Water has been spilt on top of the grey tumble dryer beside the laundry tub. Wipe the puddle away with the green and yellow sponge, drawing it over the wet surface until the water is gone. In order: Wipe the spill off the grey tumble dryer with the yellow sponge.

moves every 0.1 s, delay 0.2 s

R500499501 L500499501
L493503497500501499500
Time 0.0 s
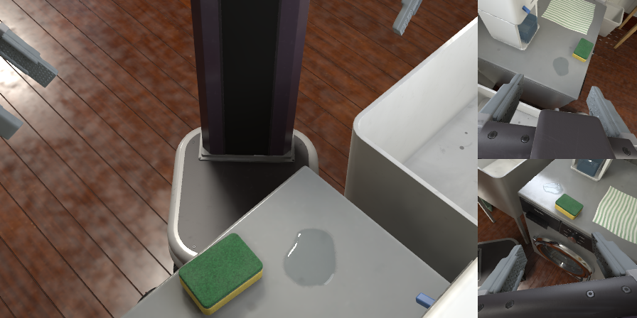C555 R442627363572564473486476404094e415525396 L558613369458566437416498554094e576507414

L482508491501504498500
L470513485502506498500
L461518480503507497500
L457524478503508496500
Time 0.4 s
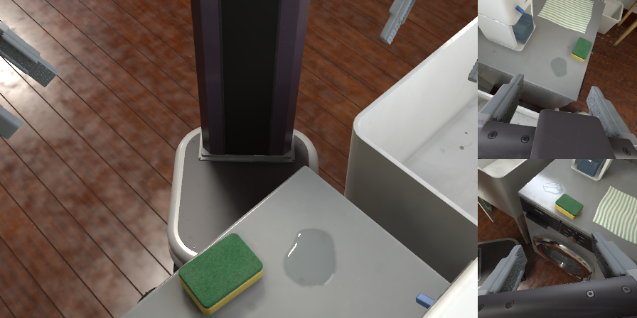C555 R442627363572564473486476404094e415525396 L553616366457567440418499557094e574508412

L456527478503509496500
L458529479503508497500
L460531479503508497500
L461534480503508497500
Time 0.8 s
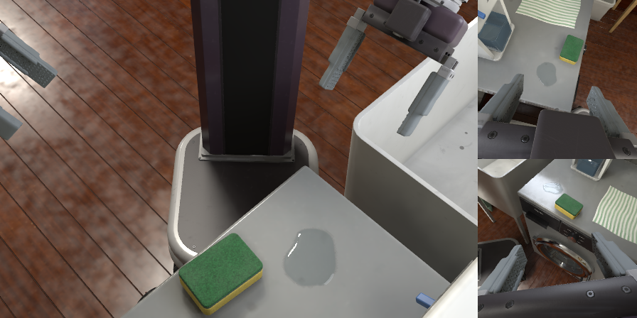C555 R442627363572564473486476404094e415525396 L532628355454573450426500567094e558518396

L462536481502507497500
R501499501 L464537482502507497500
L466537482502507497500
L472532485502506497500
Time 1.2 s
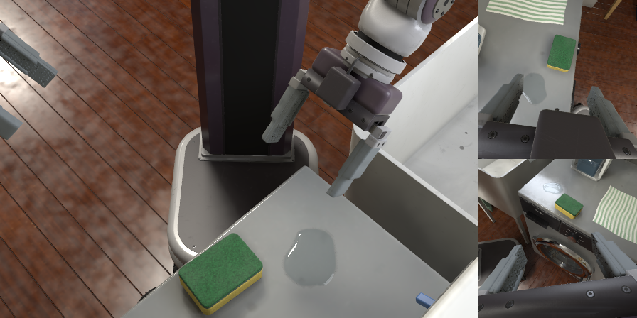C555 R442627363572564473486476404094e415525396 L516643346452577458434500575094e546531384

L479526489501504498500
L487516494500502499500
L495507498500501500500
hold
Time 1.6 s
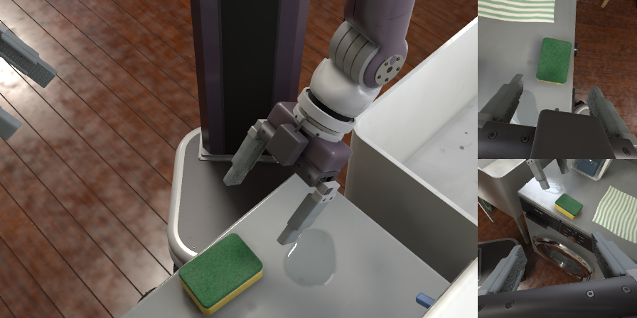C555 R442627363572564473486476404094e415525396 L506655341452580463439500579094e539541380

hold
hold
hold
hold
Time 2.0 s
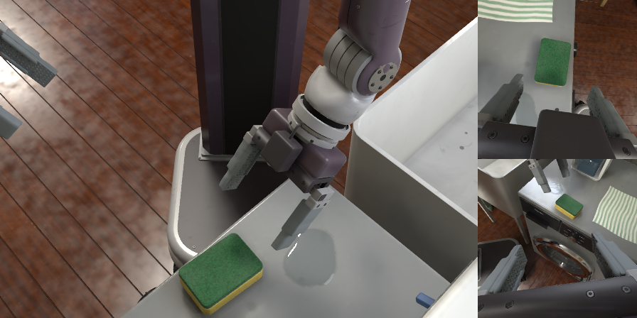C555 R442627363572564473486476404094e415525396 L506655340452580463439500579094e538543379

L501498501
hold
hold
L500500500
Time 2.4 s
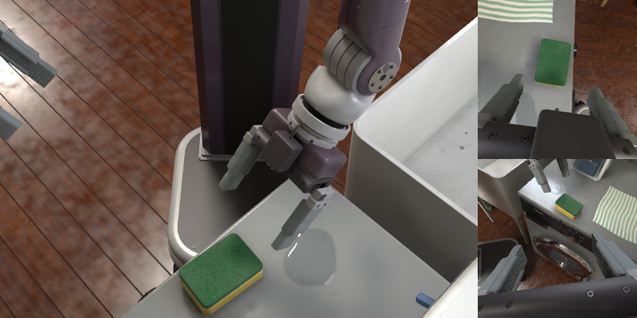C555 R442627363572564473486476404094e415525396 L506655340452580463439500579094e538543379

L495505494
L489511488
L484516484
L483517483500500499500
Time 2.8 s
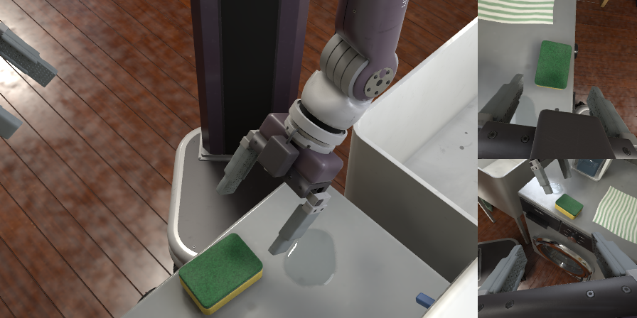C555 R442627363572564473486476404094e415525396 L504657338452580463439500579094e537544378

L486517487
L491517492
L494517495
L495517497
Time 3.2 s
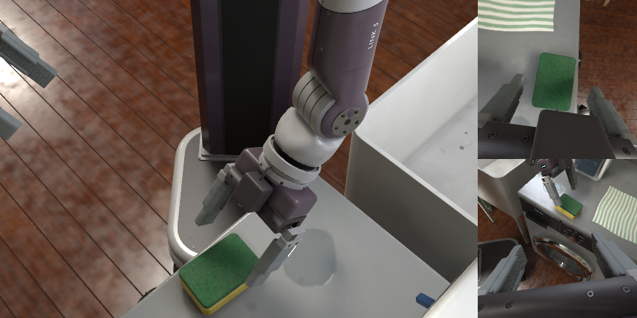C555 R442627363572564473486476404094e415525396 L497664332453580464439500579094e532552376

L496516498
L498513498
L499507499
hold
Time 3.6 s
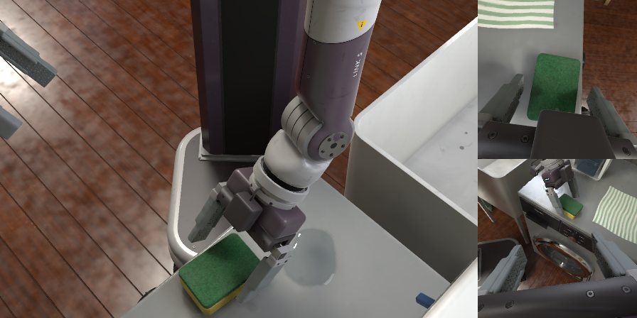C555 R442627363572564473486476404094e415524396 L495672330453580464439500579094e530560374

hold
L502499501499500500460
L502499501500500500460
L501499501500500500460
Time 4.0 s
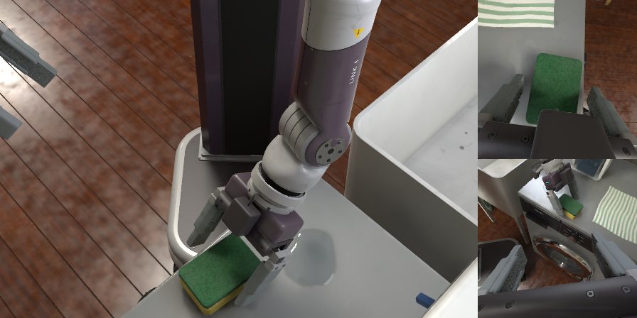C555 R442627363572564473486476404094e415525396 L495673330453580463439500579093e530562374

L501499501500500500486
hold
hold
hold
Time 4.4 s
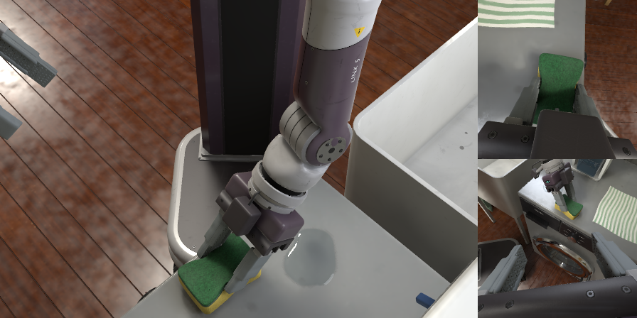C555 R442627363572564473486476404094e415525396 L495673330453580463439500579050e530562374

hold
L504489504
L509479507500499500500
L516476512500494500500
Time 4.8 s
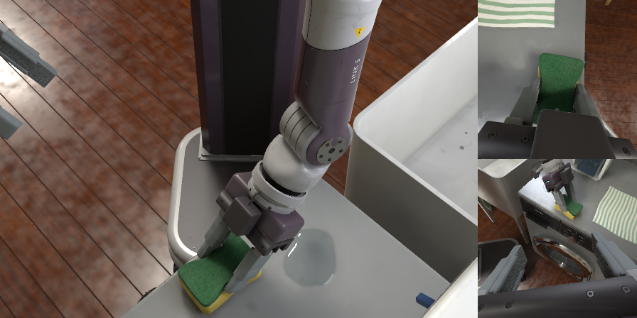C555 R442627363572564473486476404094e415525396 L495673330453580463439500579050e530562374

L523480517500490501500
L529491521500485501500
L532502521500482500500
L528512518500487499500
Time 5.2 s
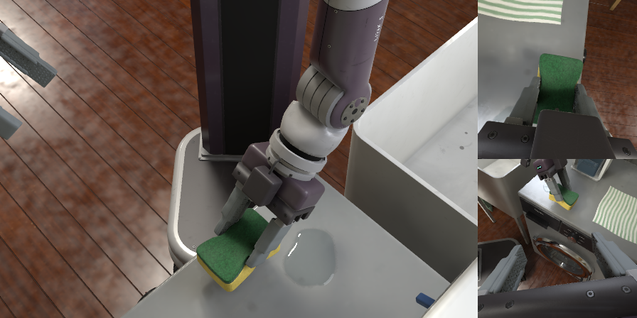C555 R442627363572564473486476404094e415525396 L502664335456580458431500573049e533552377

L520518514
L512520509500498500500
L507517505
L504510503
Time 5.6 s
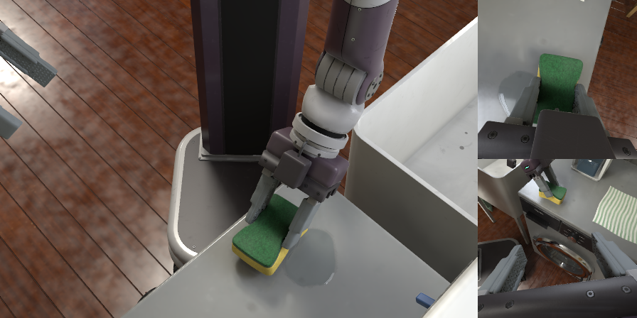C555 R442627363572564473486476404094e415525396 L512670342463580453421500562049e536554379

hold
hold
hold
L509500496
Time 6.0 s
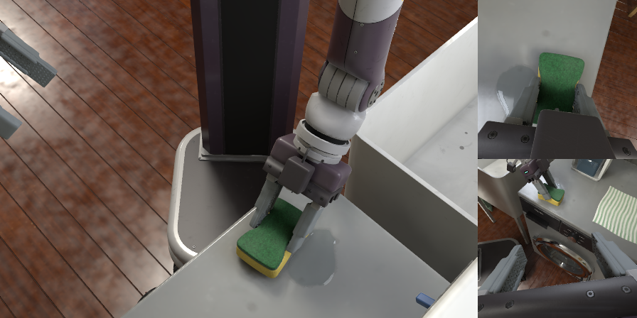C555 R442627363572564473486476404094e415525396 L513673343463580452421500561050e537559378

L517500490
L522500485500500500500
L524500483
L525500482
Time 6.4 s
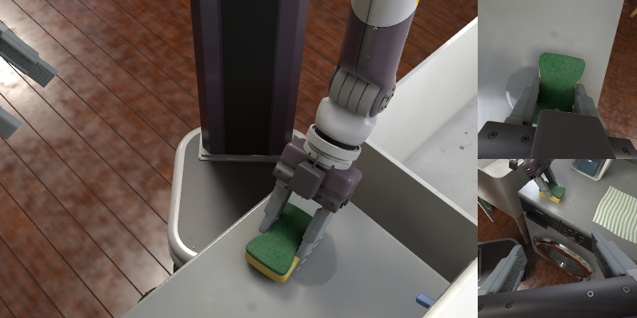C555 R442627363572564473486476404094e415525396 L517673340463580452421500561050e540559377

L525500481
L526500483
L525500486
L522500497
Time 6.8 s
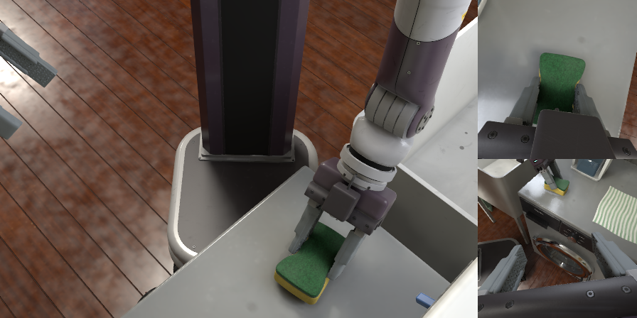C555 R442627363572564473486476404094e415525396 L527674332463580452421500561050e549560374

L516500510
L504500518
L490500521
L480500521
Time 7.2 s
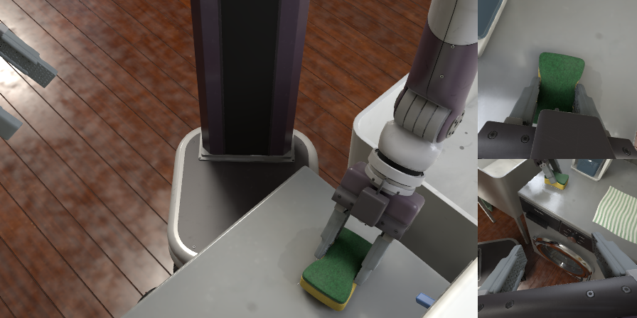C555 R442627363572564473486476404094e415525396 L535674333463580452421500561050e556560374

L477500520
L476500520
L477500520
L480495518
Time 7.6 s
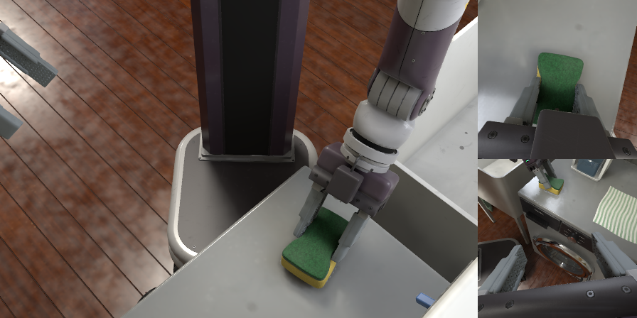C555 R442627363572564473486476404094e415525396 L527673340464580452420501561050e550559376

L482490515
L483483508500501500500
L482480499500503500500
L476484487500507501500
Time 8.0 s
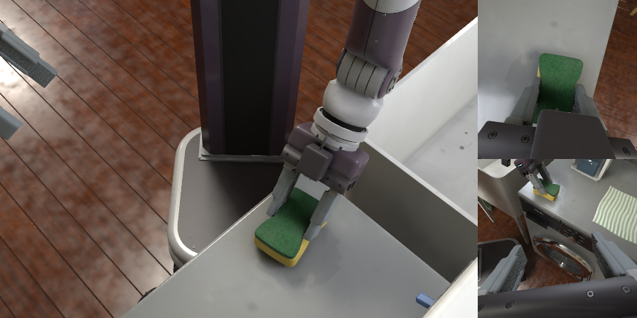C555 R442627363572564473486476404094e415525396 L518671347464580452421500561049e541557378

L469490477500510501500
L465493472500512500500
L465493471500512500500
L471493476500510500500
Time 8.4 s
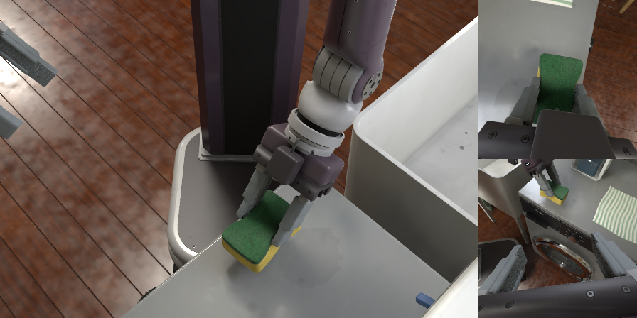C555 R442627363572564473486476404094e415525396 L507665340459580456427500569049e535552379

L479494482500508501500
L489496490
hold
hold
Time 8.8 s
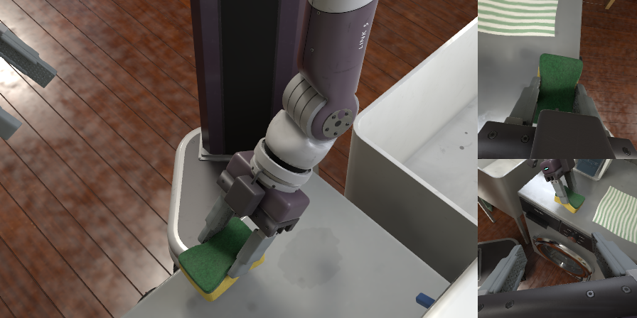C555 R442627363572564473486476404094e415524396 L495663330453580463437500578049e530553376

hold
L500510501500501500500
L500521501
L501523502500501500500
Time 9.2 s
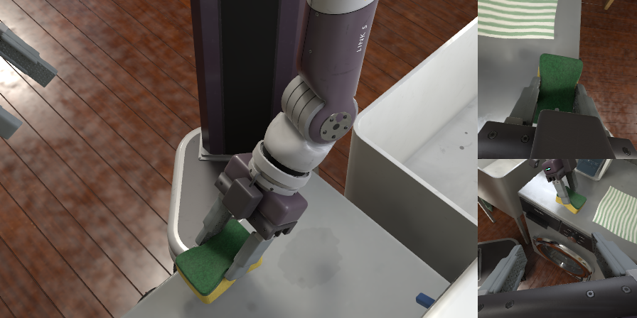C555 R442627363572564473486476404094e415525396 L495663329453580462438500578049e530553376

L502518502
L502510502
hold
hold
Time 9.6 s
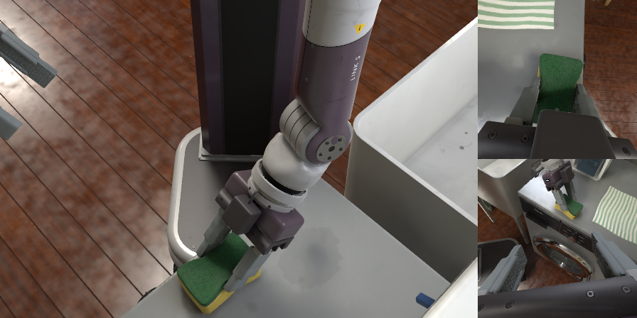C555 R442627363572564473486476404094e415525396 L495672330452580463439500579050e530561374

hold
L501500500500500500540
hold
L501499501
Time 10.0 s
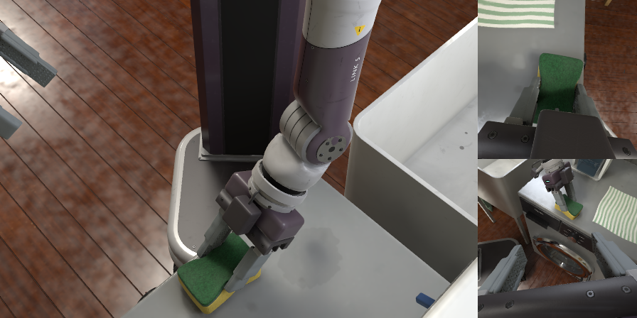C555 R442627363572564473486476404094e415525396 L495673330453580463439500579050e530562374

hold
L501497502
L504489503
L507479505
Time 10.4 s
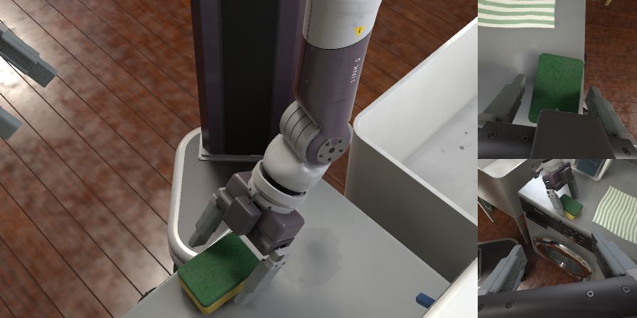C555 R442627363572564473486476404094e415525396 L495673330453580463439500579090e530562374

L509472507
L511470509
L514468512
L517466514
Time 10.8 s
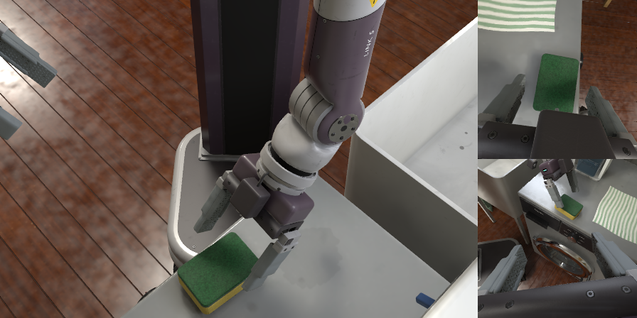C555 R442627363572564473486476404094e415525396 L498662332453580463439500579090e533551376

L520466516
L521467516
L518472514
L514479511
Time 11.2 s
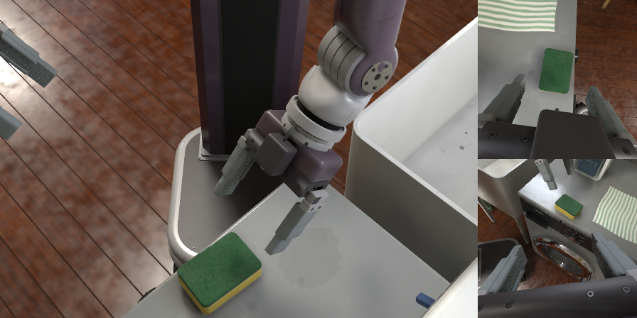C555 R442627363572564473486476404094e415525396 L505650337453580463438500579090e537540379

L508488507
hold
hold
hold
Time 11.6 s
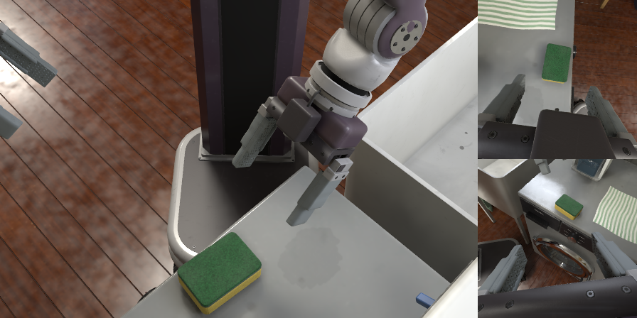C555 R442627363572564473486476404094e415525396 L510643341453580463439500579090e541531383

hold
hold
hold
hold
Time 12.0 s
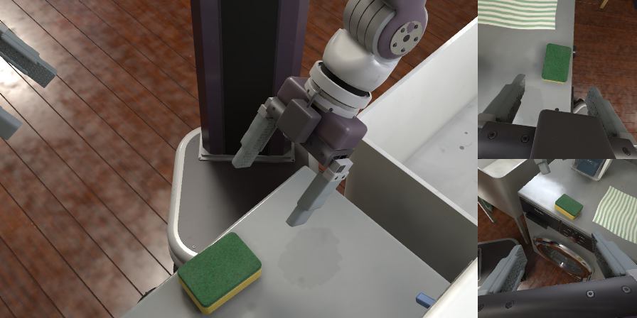C555 R442627363572564473486476404094e415525396 L510643341453580463439500579090e541531383

hold
hold
hold
hold
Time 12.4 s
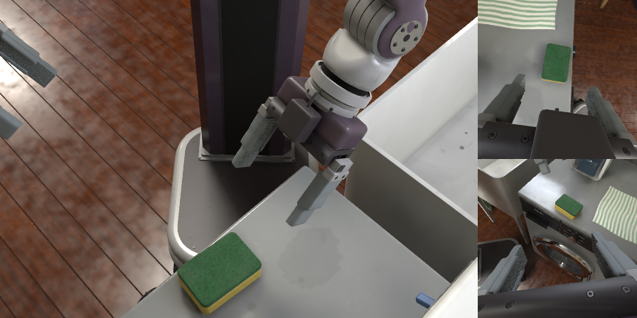C555 R442627363572564473486476404094e415525396 L510643341453580463439500579090e541531383

hold
hold
hold
hold
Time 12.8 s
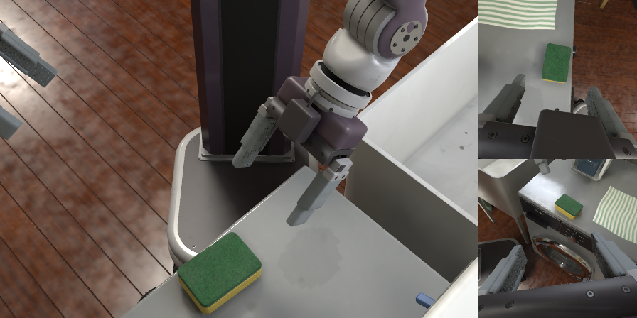C555 R442627363572564473486476404094e415525396 L510643341453580463439500579090e541531383

hold
hold
hold
hold
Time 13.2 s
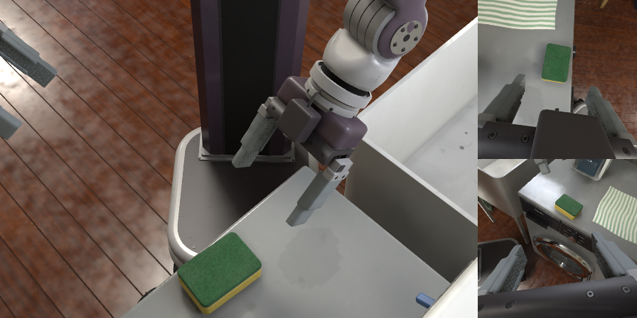C555 R442627363572564473486476404094e415525396 L510643341453580463439500579090e541531383

done
